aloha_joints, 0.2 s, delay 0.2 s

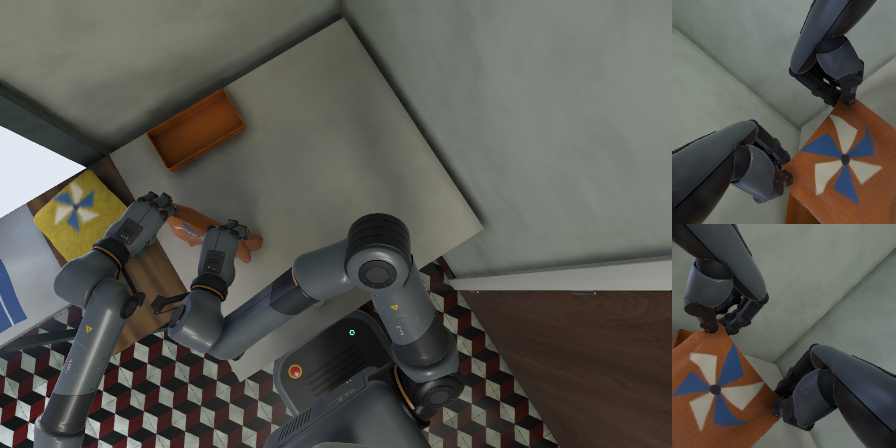R joints 129 38 -105 121 86 -104 138, 506 -41 1036, 21 -34 -92, 69 -62 38, 0, tips 17 33 124, 24 50 125, 6 50 126, -13 47 121. L joints 72 68 -56 109 103 -39 -20, 617 44 1035, 29 -28 -91, -29 89 -37, 0, tips 16 -42 122, 24 -58 126, 6 -58 126, -13 -49 121. Torso joints 559. Base. Camera 295 -159 2049, 11 -7 -99, -56 -83 0
[1.264, 1.190, -0.982, 1.910, 1.793, -0.681, -0.342, 0.00, 0.016, -0.042, 0.122, 0.024, -0.058, 0.126, 0.006, -0.058, 0.126, -0.013, -0.049, 0.121, 2.260, 0.671, -1.832, 2.113, 1.497, -1.824, 2.405, 0.00, 0.017, 0.033, 0.124, 0.024, 0.050, 0.125, 0.006, 0.050, 0.126, -0.013, 0.047, 0.121, 0.559, 0.000, 0.000, 0.000]

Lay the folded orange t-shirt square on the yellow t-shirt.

[1.234, 1.322, -1.059, 2.084, 1.336, -0.513, 0.175, 0.00, 0.023, -0.076, 0.102, 0.022, -0.032, 0.113, 0.006, -0.042, 0.118, -0.013, -0.049, 0.121, 2.272, 0.759, -1.904, 2.205, 1.241, -1.702, 2.258, 0.00, 0.023, 0.075, 0.102, 0.022, 0.025, 0.112, 0.006, 0.036, 0.118, -0.012, 0.048, 0.120, 0.559, 0.000, 0.000, 0.000]
